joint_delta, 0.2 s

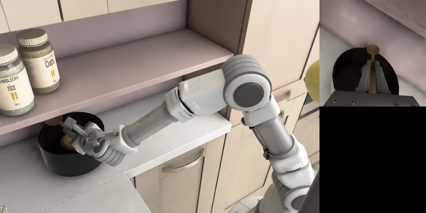R joints -56 27 -1 104 -103 44 -74, 513 425 1026, 93 15 -34, 27 -89 37, 12. Torso joints 181. Camera -182 554 1597, 67 -44 -60, -54 -84 1

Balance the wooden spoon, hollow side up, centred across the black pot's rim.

R500501500500499500502524
